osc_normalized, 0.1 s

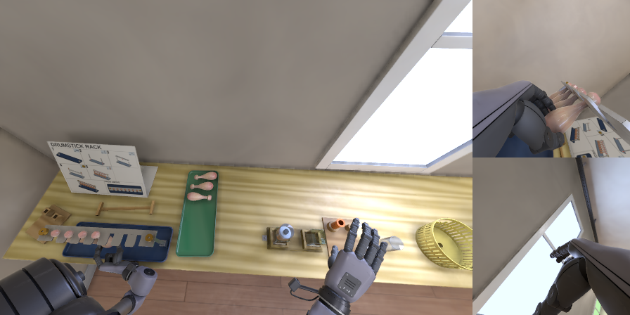R 447 -165 414, 89 -5 -45, 45 1 89, 96, tips 15 -12 123, 26 105 124, 5 106 125, -16 106 122, -40 102 103. L 5 542 102, 49 87 -1, 87 -49 -8, 38, tips 16 -19 124, 23 -73 125, 5 -72 125, -12 -43 56, -28 -41 51. Base. Camera 218 38 938, 45 30 -84, 55 -83 0

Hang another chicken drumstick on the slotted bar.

[0.000, 0.000, 0.000, 0.000, 0.000, 0.000, -1.00, 0.000, 0.000, 0.000, 0.000, 0.000, 0.000, 0.000, 0.000, 0.000, 0.000, 0.000, 0.000, 0.000, 0.000, 0.000, 0.009, 0.008, -0.002, 0.007, -0.007, 0.000, 0.52, 0.000, 0.000, 0.000, 0.000, 0.000, 0.000, 0.000, 0.000, 0.000, 0.000, 0.000, 0.000, 0.000, 0.000, 0.000, 0.000, 0.000, 0.000]
